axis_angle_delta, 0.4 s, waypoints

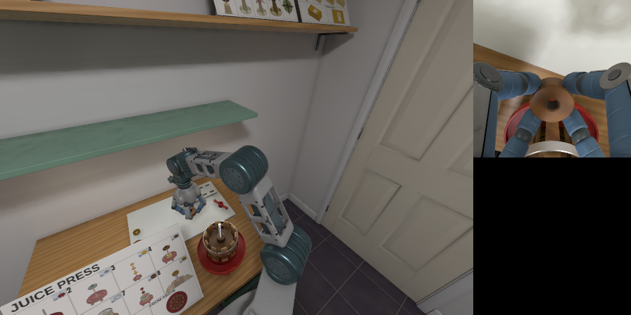R 543 8 162, 1 0 -100, -41 -91 0, 39, tips 0 -29 156, 29 0 157, 0 29 157, -29 0 157. Base. Camera 14 114 780, 69 -46 -55, -55 -83 0

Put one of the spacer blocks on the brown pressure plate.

position: -13.4 -5.0 7.5; rotation: 0.06 1.00 -0.03 0.9; gripper: 2.4; thumb: 0.0 1.2 -0.5; index: -1.9 0.0 -0.9; middle: 0.0 -2.1 -1.0; ring: 2.1 0.0 -0.9
base: 0.0 0.0 0.0
